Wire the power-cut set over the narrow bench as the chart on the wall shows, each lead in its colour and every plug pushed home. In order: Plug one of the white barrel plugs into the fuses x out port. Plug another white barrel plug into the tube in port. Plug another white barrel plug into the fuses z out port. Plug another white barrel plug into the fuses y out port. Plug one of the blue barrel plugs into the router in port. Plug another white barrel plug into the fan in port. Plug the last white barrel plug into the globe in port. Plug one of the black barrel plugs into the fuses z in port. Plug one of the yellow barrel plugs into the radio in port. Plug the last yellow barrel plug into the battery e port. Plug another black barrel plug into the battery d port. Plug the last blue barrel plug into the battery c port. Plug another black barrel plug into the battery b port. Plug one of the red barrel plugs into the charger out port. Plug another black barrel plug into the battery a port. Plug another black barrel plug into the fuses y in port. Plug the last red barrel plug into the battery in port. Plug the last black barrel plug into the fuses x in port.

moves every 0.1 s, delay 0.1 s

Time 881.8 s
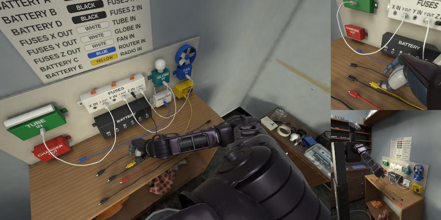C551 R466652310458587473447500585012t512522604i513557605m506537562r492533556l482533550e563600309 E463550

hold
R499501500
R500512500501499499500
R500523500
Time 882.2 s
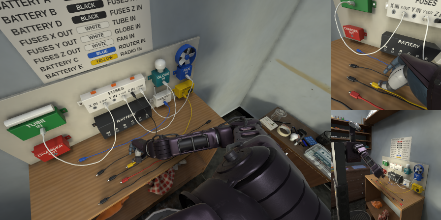C551 R466655311458587473447500585012t512522604i513557605m506537562r492533556l482533550e563601309 E463550

R500527499
R500524499501500500500
R500515500
hold
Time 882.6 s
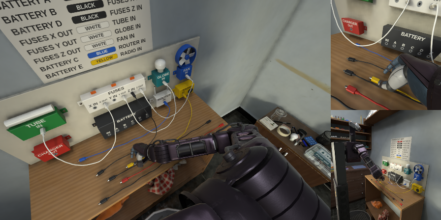C551 R467663311458587474447500585012t512522604i513557605m506537562r492533556l482533550e562605305 E463550

hold
hold
R494509497
R490518495499501500500
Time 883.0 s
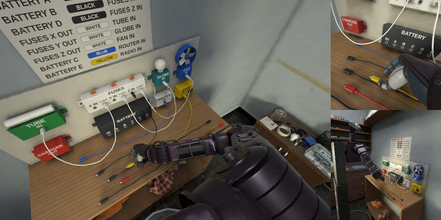C551 R466664311458587474447499585012t512522604i513557605m506537562r492533556l482533550e561606305 E463550

R489519494
R492514496t500504500i500495500
R495509497
R497505498t500504500i500495500
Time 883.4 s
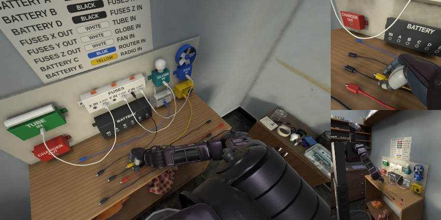C551 R463671309458587473447500585008t512525604i513553605m506537562r492533556l482533550e557610302 E463550

Rt500504500i500495500
Ri500495500
Rt500504500i501494500
Rt500501500i500497499
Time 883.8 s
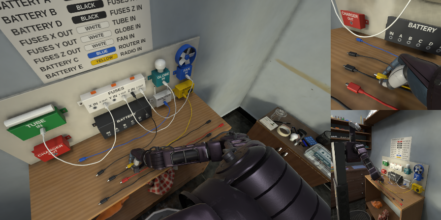C551 R463671309458587474447500585003t512527605i513549606m505537562r492533556l482533550e557610302 E463550

Rt501507498i502492497m500500499r500500499
R499493499499501500500t501512497i502487496m500500497r500500497l501500498
R500480500498503500500t501514496i502486495
R505468503496509501500m500500497e511488508
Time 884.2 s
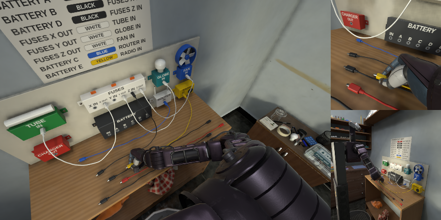C551 R463668309457586473449501586001t512528605i513547606m506537560r492533553l482533548e558609302 E463550

R512462508492515502500m500500497r500500498l501500498
R520465513489520503500r500500498
R526474517488522504500
R528484518487523504500m500500497r500500498l500500498
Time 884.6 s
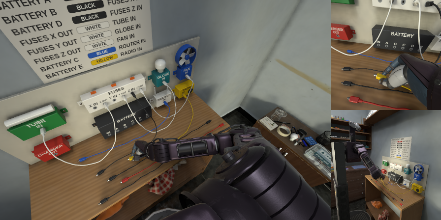C551 R469654314448581474471512595001t512528605i513547606m506537557r492533551l483533546e566603304 E463550

R528490519487523504500
R527494518487523503500
R527496518488523503500m500500498r500501498l500501498
R526498518488523503500e515487499
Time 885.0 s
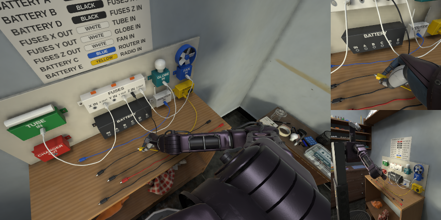C551 R480651322436574479502529596002t512528605i513547606m506537554r492533550l482533544e574598303 E463550

R524499519488523503500e513487501
R522500521487523503500
R520501523487523503500m500501499r500501499l500501499
R516504526487523503500
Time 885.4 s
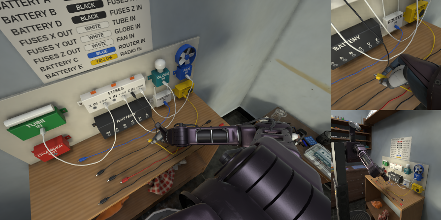C551 R490651332427567489532549581002t512528605i513547606m506538553r492535548l482535543e578594303 E463550

R511506530488524503500
R504508533488523503500
R497510534488523503500r499501499
R491513535488522503500
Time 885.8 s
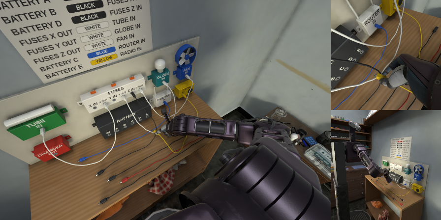C551 R491654344423564500551561561002t512528605i513547606m506538552r492535547l482535542e574597304 E463550

R485515535489521503500e466518510
R482514532491516502500
R483511526495509501500
R488508517
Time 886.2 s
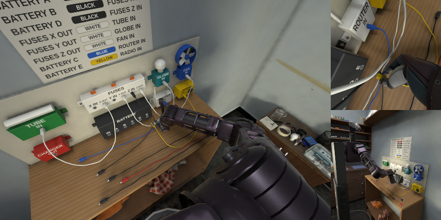C551 R485659357422562509560570540002t512528605i513547606m506538552r491536547l482535542e561603307 E463550

R494503507500501500500
R499500501
R500499499
hold
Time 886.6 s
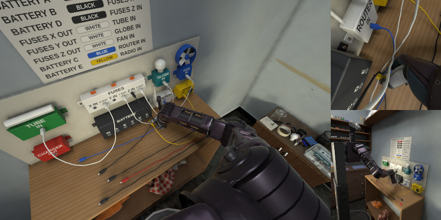C551 R484660359422562510560570539002t512528605i513547606m506538552r491536547l482535542e558604308 E463550

hold
R496500506498502498500
R492499512495504496500
R491499513
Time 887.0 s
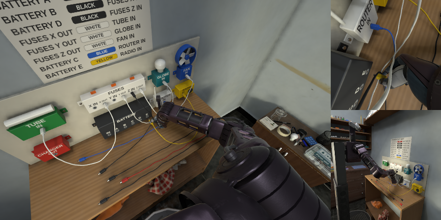C551 R482660363424565510563569534002t512528605i513547606m506538552r491536547l482535542e554604310 E463550

R493499509
R496499506
R497499505
hold
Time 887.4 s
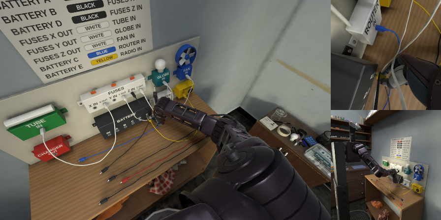C551 R480660365425565510564569534002t511528605i513547606m506538552r491536547l482535542e550604311 E463550

R498499501500501500500
hold
hold
hold
R497499500t504522491i504478490m500499501r500500501l500500501
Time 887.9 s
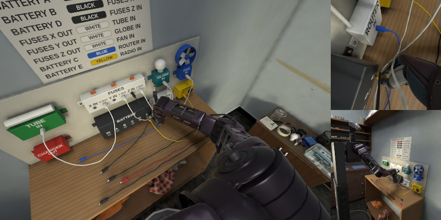C551 R480660365425565510564569533002t511528605i513547606m506538552r491536547l482535542e550604311 E463550

R497499500499501499500t506532484i507469482
R495498501498503498500t506534482i507467479m500500501
R494497502497505498500r500501500
R493497504496505498500t507533482i508466478r500501499
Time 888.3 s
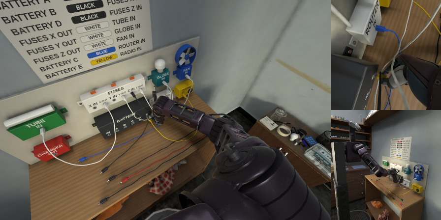C551 R480660365426567511566568530000t510530604i514547606m506538553r491536548l481535543e548604312 E463550

R493497505496505498500m500500499
R493498505497503498500l500500499
R492498505
R491497506
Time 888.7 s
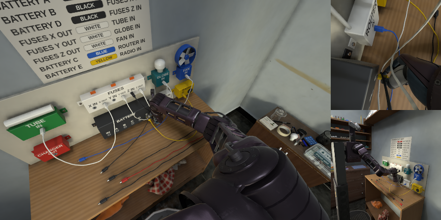C551 R478660367430570511570567522000t508531603i513548606m506538553r491536547l481535543e543604314 E463550

R491497505501500501500
R492497504
hold
hold
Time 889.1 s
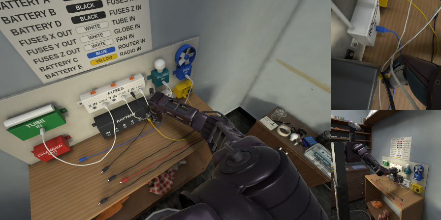C551 R478660368430570511571567522000t507533603i513549606m506538553r491536547l481535542e542604314 E463550

hold
R497499501503497502500t509526487i507467482
R500501499506494504500t509523490i506470485
R501502498506493504500t508522491i505472486
R502501498505494504500t507521492i505473488
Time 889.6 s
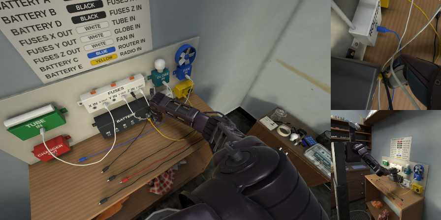C551 R479660367427567511567568530000t509531604i514548606m506538552r491536547l481535542e546604313 E463550

R501501498t506521492i504475489
Rt505521492i504476489
hold
Ri504477490
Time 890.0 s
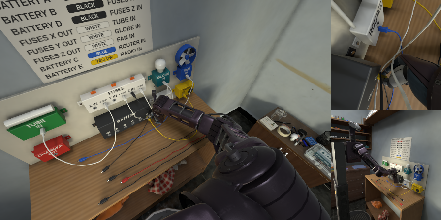C551 R479660367425565510564569533001t510529604i514547606m506538552r491536547l481535542e548605312 E463550

Rt505521492i504478490
Rt505519493i504480491m500500501r500500501l500500501
Rt504509497i502492496m500500503r500498503
Rt503498500i500505499m500499507r500498506l501498504
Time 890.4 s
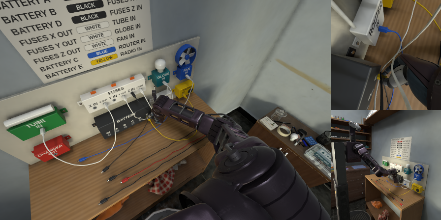C551 R479660366425565510564569533001t510528605i513547606m506538554r491536548l481535543e548605312 E463550

R500499499t502494500i499509499m499499508r500498506l501498506
R505495498501500500500t502493500i498510500
R513487494i499507500r500499503
R521480484503495500500t501498500i500502500m500500502r500500502e535487497
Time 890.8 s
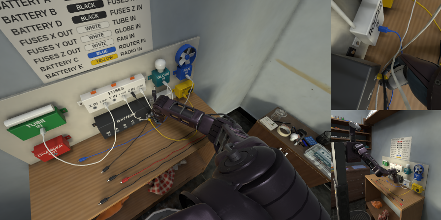C551 R482658366425565511564569534012t512522605i512557605m505537561r491534554l482533549e552604311 E463550

R526476471506487499500m500500501l500500501e548480494
R526475461509481499500e554474491
R524476456511477499500
R520479457511476499500
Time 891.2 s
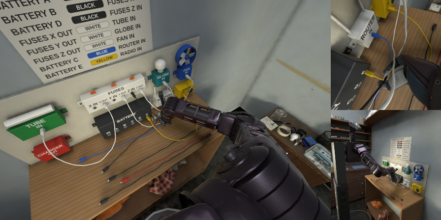C551 R491650355424565503558564551012t513522605i513557605m505537562r491534555l482533550e571595309 E463550

R517482459510478499500
R513485465507483500500
R511487471505488500500
R507491480503493500500
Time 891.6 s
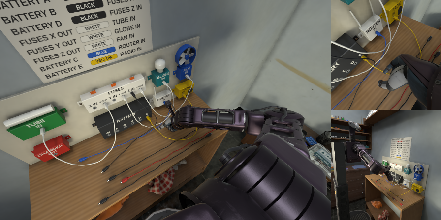C551 R499643338426566491540555573012t513522605i513557605m505537562r491534555l482533550e583583306 E463550

R503496490
hold
hold
hold
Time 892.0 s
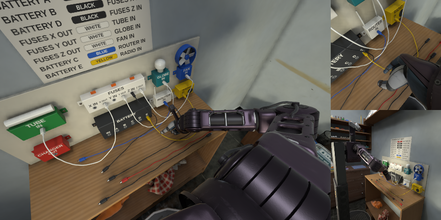C551 R500642336426566490538555575012t513522605i513557605m505537562r491534555l482533550e585580306 E463550

hold
hold
B501507500
B502519500
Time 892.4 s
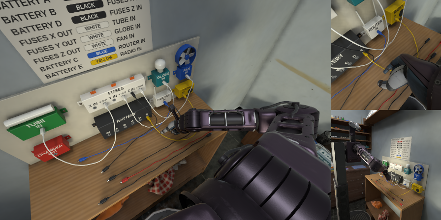C551 R499642336426566489538555574012t513522605i513557605m505537562r491534555l482533550e584580306 E463550

B503534501
B503546501
B504556501
B505561501
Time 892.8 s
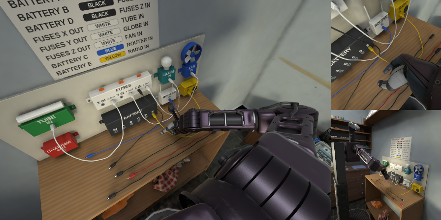C551 R499641335426566489538555575012t513522605i513557605m505537562r491534555l482533550e584581306 E463550

B505561502
B505557502
B504550501
B503539500
